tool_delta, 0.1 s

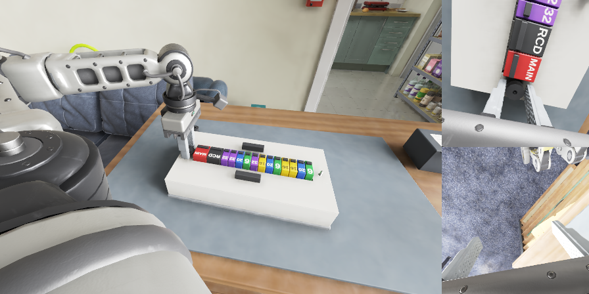R 430 111 -183, 0 100 0, -66 0 75, 110. L -84 325 379, 1 100 0, -22 0 -97, 30. Base. Head 49 40. Camera 411, 0 64 77, 100 0 0

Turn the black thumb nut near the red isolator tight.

R500500500 L500500500 B500500500 E500500
